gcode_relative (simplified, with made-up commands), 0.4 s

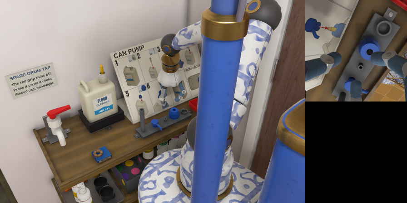R 430 -196 100, 11 -5 -99, -98 17 -11, 47, tips 0 -32 147, 27 15 146, -27 16 147. Base. Camera -275 437 781, 64 -50 -59, -63 -77 -3

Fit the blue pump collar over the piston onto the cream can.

G91 G1 X-14.3 Y-12.3 Z-21.1 A2.1 B4.4 C-0.8 S46.9
